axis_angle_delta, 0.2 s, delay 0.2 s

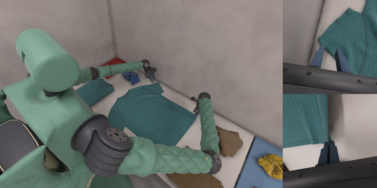R 855 -320 60, -10 0 -99, 99 0 -10, 2. L 969 218 69, 22 -38 -90, -97 -4 -22, 30. Base. Camera -3 -470 1124, 51 45 -73, 66 -75 0

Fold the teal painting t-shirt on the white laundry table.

right position: 0.0 0.0 0.0; gripper: 0.0
left position: -0.3 1.9 4.2; rotation: 0.96 -0.23 0.14 6.9
base: 0.0 0.0 0.0
